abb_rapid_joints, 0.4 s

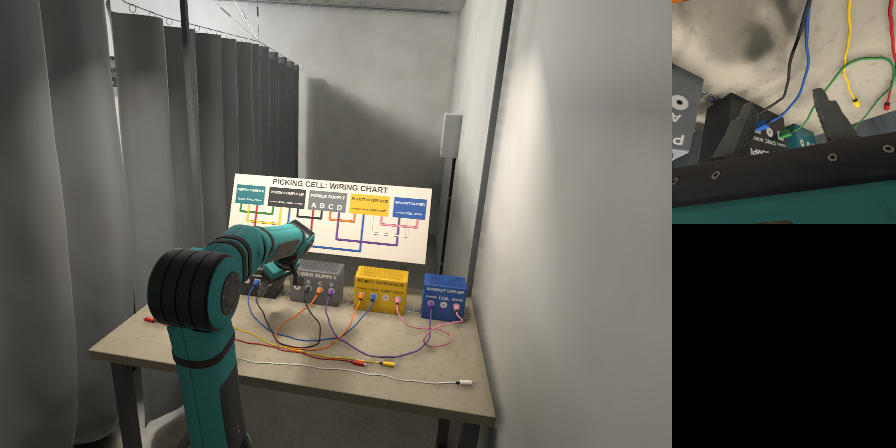R joints 12 -13 119 30 64 -76, 567 -3 111, 30 39 -87, -80 60 0, 60. Base. Camera -642 -194 721, 95 -1 -31, 0 -100 3
MoveAbsJ [11.7,-13.3,118.8,29.8,64.1,-75.7], vmax, fine, tool0;
g_MoveTo 60.4;
Set_base [0.0,0.0,0.0];

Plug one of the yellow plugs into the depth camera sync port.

MoveAbsJ [-1.9,-11.6,118.0,30.6,63.3,-76.6], vmax, fine, tool0;
